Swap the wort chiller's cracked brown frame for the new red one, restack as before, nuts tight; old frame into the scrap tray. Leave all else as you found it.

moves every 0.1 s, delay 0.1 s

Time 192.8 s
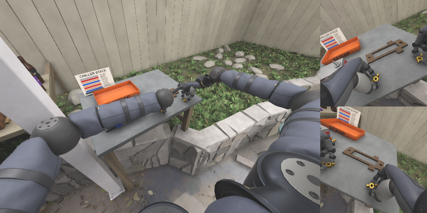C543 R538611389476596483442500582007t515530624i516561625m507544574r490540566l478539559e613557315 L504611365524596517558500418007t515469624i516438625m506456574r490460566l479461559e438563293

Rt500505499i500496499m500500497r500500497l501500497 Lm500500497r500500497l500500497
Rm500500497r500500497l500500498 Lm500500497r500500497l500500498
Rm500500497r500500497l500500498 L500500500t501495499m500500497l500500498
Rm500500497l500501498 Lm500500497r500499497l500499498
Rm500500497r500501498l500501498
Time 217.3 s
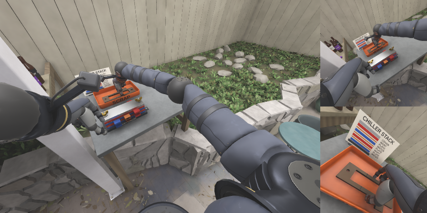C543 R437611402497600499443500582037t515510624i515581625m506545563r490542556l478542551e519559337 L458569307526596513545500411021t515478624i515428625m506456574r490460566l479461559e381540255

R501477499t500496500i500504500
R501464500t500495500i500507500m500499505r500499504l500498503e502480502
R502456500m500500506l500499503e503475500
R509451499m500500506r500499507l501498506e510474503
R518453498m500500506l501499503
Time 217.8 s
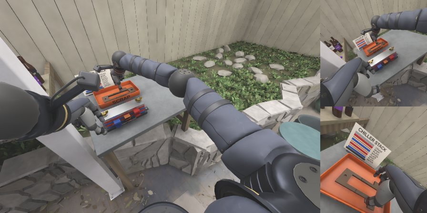C543 R438594401497600499443499582046t515505624i515589625m506544568r490541560l478541553e522549338 L458569307526596513545500411021t515478624i515428625m506456574r490460566l479461559e381540255

R533461498m500499505r500500504
R545472496l500500502
R552480496r500500502l500500503
R554485495l500500502e558493504
R553488495l500500502
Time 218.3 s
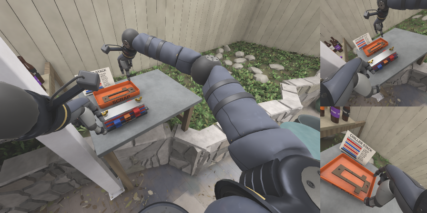C543 R459577400497600499443499582047t515504624i515589625m506543574r490541565l478539558e548542343 L458569307526596513545500411021t515478624i515428625m506456574r490460566l479461559e381540255

R549489495
R538491496
R526494498
R512498499
hold
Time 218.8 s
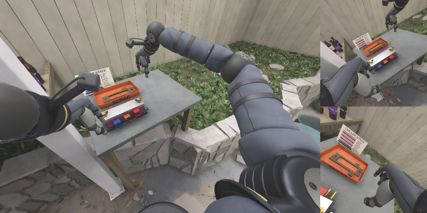C543 R479572398497600499443499582047t515504624i515589625m506543574r490540566l478539560e564542342 L458569307526596513545500411021t515478624i515428625m506456574r490460566l479461559e381540255

hold
R500500500
hold
hold
hold
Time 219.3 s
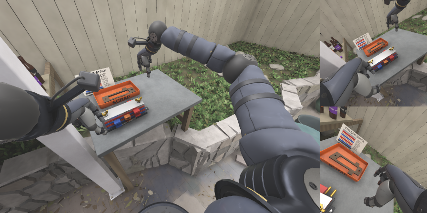C543 R480572398497600499443499582047t515504624i515589625m506543574r490540566l478539560e564542342 L458569307526596513545500411021t515478624i515428625m506456574r490460566l479461559e381540255

hold
hold
hold
hold
hold
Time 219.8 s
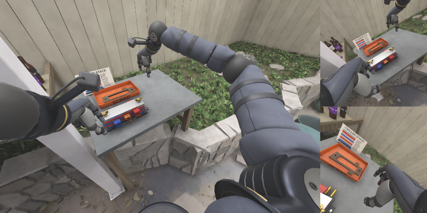C543 R480572398497600499443499582047t515504624i515589625m506543574r490540566l478539560e564542342 L458569307526596513545500411021t515478624i515428625m506456574r490460566l479461559e381540255

done
